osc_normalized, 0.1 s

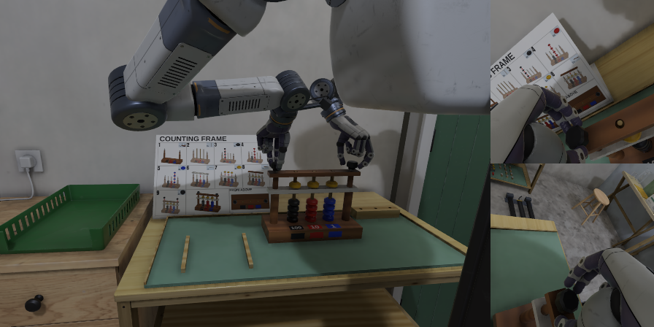R 453 -114 228, 0 0 -100, -69 -72 0, 36, tips 15 21 124, 24 72 125, 6 72 125, -10 40 66, -22 39 59. L 451 113 228, 0 0 -100, -99 -11 0, 22, tips 16 -29 124, 24 -66 125, 6 -66 125, -10 -43 56, -22 -42 51. Base. Camera -254 295 411, 96 -13 -25, -13 -99 2

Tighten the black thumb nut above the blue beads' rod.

[0.000, 0.000, 0.000, 0.000, 0.000, 0.000, 0.40, 0.000, 0.000, 0.000, 0.000, 0.000, 0.000, 0.000, 0.000, 0.000, 0.000, 0.000, 0.000, 0.000, 0.000, 0.000, 0.000, 0.000, 0.000, 0.000, 0.000, 0.000, 0.85, 0.000, 0.000, 0.000, 0.000, 0.000, 0.000, 0.000, 0.000, 0.000, 0.000, 0.000, 0.000, 0.000, 0.000, 0.000, 0.000, 0.000, 0.000]
